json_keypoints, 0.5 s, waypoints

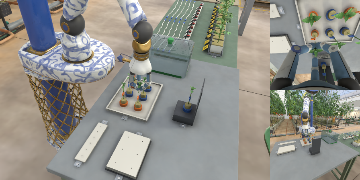R 448 -92 134, -1 0 -100, 50 87 -1, 0, tips 0 -7 145, 7 5 145, -7 4 145. Base. Camera 726 -745 719, -32 69 -65, 90 43 3
{"arm": {"points": [448.4, -91.1, 253.8, 442.5, -100.3, 133.9, 452.5, -83.0, 133.7], "thumb": [0.0, -7.2, 145.2], "index": [7.3, 4.5, 145.1], "middle": [-7.1, 4.1, 145.2]}, "base": [0.0, 0.0, 0.000]}

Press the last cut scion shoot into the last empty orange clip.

{"arm": {"points": [447.6, -90.2, 249.7, 442.2, -99.5, 129.8, 452.0, -82.1, 129.7], "thumb": [0.0, -5.8, 144.6], "index": [4.5, 3.4, 143.5], "middle": [-4.6, 2.5, 143.8]}, "base": [0.1, 0.1, 0.000]}
